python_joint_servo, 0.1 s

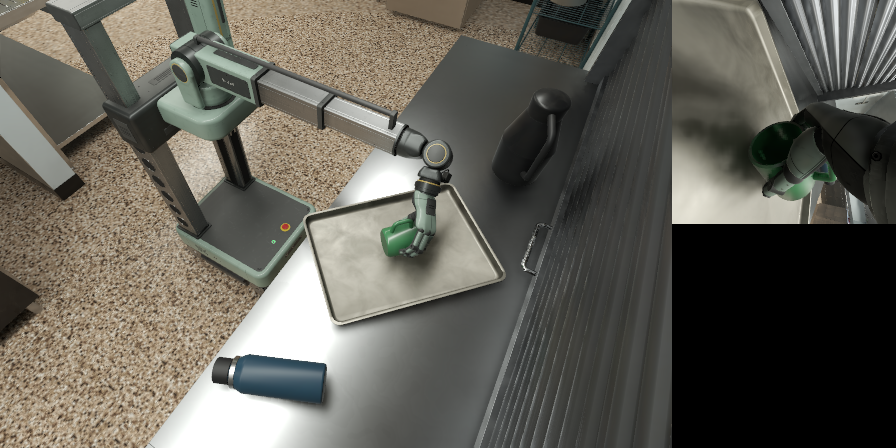R joints 1 90 193 193 -49 -82 33, 844 -169 41, -40 -43 -81, 73 -68 0, 70, tips 16 -1 126, 21 83 125, 4 85 125, -13 83 121. Torso joints 624. Camera 973 -710 886, -30 48 -82, 86 52 -1
arm.servo_j([0.020, 1.565, 0.193, 0.193, -0.859, -1.430, 0.584])
arm.gripper.move(0.070)
arm.move_thumb(0.016, -0.001, 0.126)
arm.move_index(0.021, 0.083, 0.125)
arm.move_middle(0.004, 0.085, 0.125)
arm.move_ring(-0.013, 0.083, 0.121)
torso.move(0.624)

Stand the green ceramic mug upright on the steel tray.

arm.servo_j([0.048, 1.600, 0.186, 0.186, -0.802, -1.404, 0.571])
arm.gripper.move(0.055)
arm.move_thumb(0.015, 0.029, 0.127)
arm.move_index(0.020, 0.061, 0.122)
arm.move_middle(0.005, 0.072, 0.123)
arm.move_ring(-0.013, 0.077, 0.121)
